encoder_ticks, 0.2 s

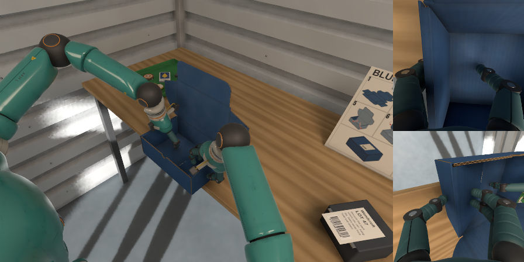R joints 99 67 -46 104 99 -79 -30, 546 -101 864, 11 47 -88, -1 88 47, 42, tips 0 -29 145, 12 31 146, -12 30 146. L joints 143 56 -107 102 -85 69 -17, 571 104 822, 26 7 -96, 0 -100 -8, 68, tips 0 42 145, 12 -42 147, -12 -42 147. Torso joints 305. Base. Camera 198 -435 1424, 52 55 -65, 73 -69 0
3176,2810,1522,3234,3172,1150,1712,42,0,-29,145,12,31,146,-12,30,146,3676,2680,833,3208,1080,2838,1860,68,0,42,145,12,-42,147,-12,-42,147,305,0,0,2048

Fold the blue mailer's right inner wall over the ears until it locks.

3246,2760,1464,3205,3128,1056,1745,34,0,-25,144,12,27,145,-12,26,146,3668,2661,823,3200,1075,2844,1862,78,0,53,146,12,-42,147,-12,-42,147,305,0,0,2048
